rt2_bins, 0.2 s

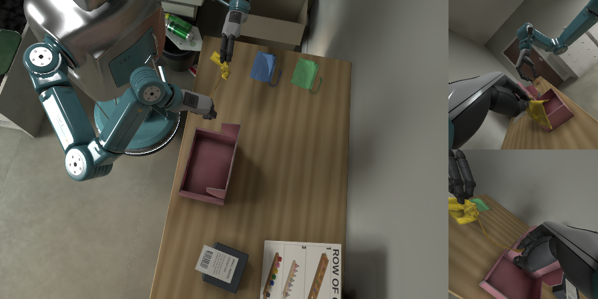R 502 -45 1055, 1 16 -99, 86 50 9, 11, tips 15 34 124, 21 61 126, 4 59 125. L 432 146 1047, 29 -49 -82, -42 71 -57, 0, tips 14 -50 121, 22 -58 127, 4 -49 123. Base. Camera 751 -344 1919, -14 28 -95, 76 64 8

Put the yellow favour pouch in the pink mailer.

0 126 136 133 128 120 127 212 128 128 128 128 128 128 128 128 128 128 128 128 128 128 128 255 128 128 128 128 128 128 128 128 128 128 128 128
